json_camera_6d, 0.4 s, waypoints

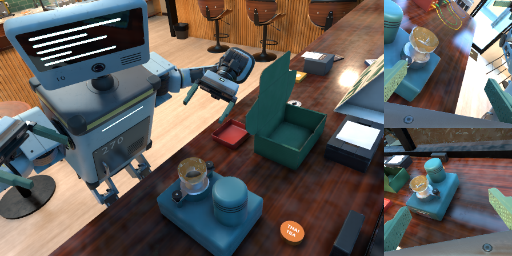R -304 65 523, 94 34 7, -19 66 -73, 110. L 35 -55 752, -51 77 -38, -86 -47 20, 110. Base. Camera 650, -12 -79 -60
{"right": {"position": [-0.304, 0.065, 0.523], "rotation": [0.292, -0.668, -0.684, -0.188, 0.661, -0.727], "gripper": 0.110}, "left": {"position": [0.035, -0.055, 0.752], "rotation": [0.023, -0.424, -0.905, -0.859, -0.472, 0.200], "gripper": 0.110}, "base": [0.000, 0.000, 0.000]}

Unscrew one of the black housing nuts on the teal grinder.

{"right": {"position": [-0.304, 0.064, 0.523], "rotation": [0.292, -0.669, -0.683, -0.189, 0.660, -0.727], "gripper": 0.110}, "left": {"position": [0.036, -0.055, 0.752], "rotation": [0.023, -0.424, -0.905, -0.858, -0.473, 0.199], "gripper": 0.110}, "base": [0.006, -0.014, 0.006]}
